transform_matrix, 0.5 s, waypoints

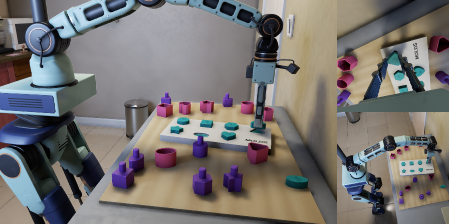R 701 45 931, -1 0 -100, -13 -99 0, 39. Base. Camera 592 -857 1251, -19 93 -33, 98 20 -1
matrix: 0.991 -0.132 -0.007 0.701 -0.132 -0.991 0.003 0.045 -0.007 -0.002 -1.000 0.931; gripper: 0.039
base: 0.000 0.000 0.000

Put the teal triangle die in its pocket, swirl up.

matrix: 0.992 -0.126 -0.006 0.701 -0.126 -0.992 -0.001 0.046 -0.006 0.002 -1.000 0.927; gripper: 0.000
